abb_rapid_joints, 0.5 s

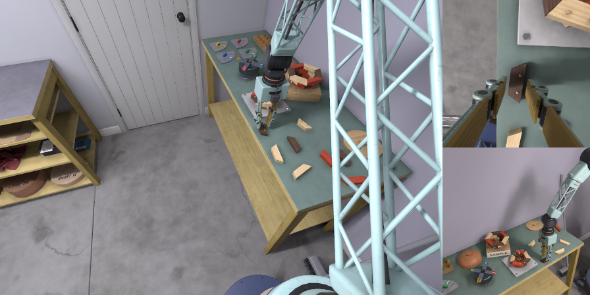R joints -5 49 103 0 28 -12, 810 74 59, 0 0 -100, 30 -95 0, 40. Torso joints 222. Base. Camera 55 217 795, 62 6 -78, 9 -100 0
MoveAbsJ [-5.4,49.3,102.5,-0.1,28.3,-11.9], vmax, fine, tool0;
g_MoveTo 39.9;
Set_torso [222.5];
Set_base [0.0,0.0,0.0];

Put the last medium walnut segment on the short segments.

MoveAbsJ [-5.4,51.3,102.5,-0.1,26.4,-11.9], vmax, fine, tool0;
Set_base [0.0,0.1,0.0];
